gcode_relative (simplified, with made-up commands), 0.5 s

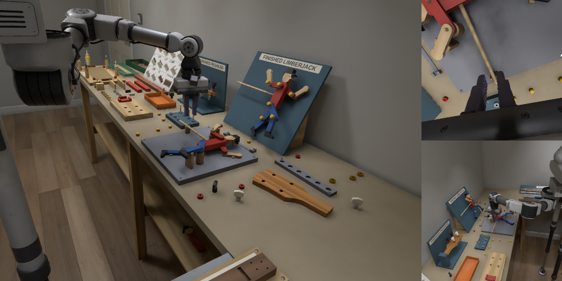R 674 32 113, 1 0 -100, -96 29 -1, 17. Base. Camera 122 -712 440, 60 68 -43, 77 -64 5

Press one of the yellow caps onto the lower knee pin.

G91 G1 X1.3 Y116.3 Z-35.7 A-0.2 B0.0 C-17.4 S26.4
